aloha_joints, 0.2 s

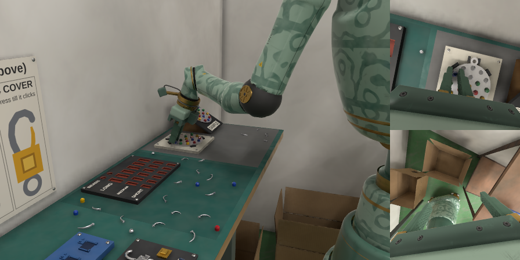R joints 32 -10 15 91 96 155 97, 479 -267 153, 0 0 -100, 0 -100 0, 110. L joints 9 16 15 86 28 -93 68, 420 480 30, 22 30 -93, 81 -58 0, 13. Torso joints 419. Base. Camera -585 639 392, 93 -21 -31, -22 -97 -1
[0.150, 0.281, 0.254, 1.505, 0.497, -1.628, 1.188, 0.12, 0.565, -0.171, 0.270, 1.580, 1.679, 2.710, 1.687, 1.00, 0.419, 0.000, 0.000, 0.000]

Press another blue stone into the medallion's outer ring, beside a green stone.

[0.141, 0.285, 0.259, 1.554, 0.524, -1.683, 1.209, 0.21, 0.565, -0.171, 0.270, 1.582, 1.675, 2.713, 1.684, 1.00, 0.419, 0.000, 0.000, 0.000]
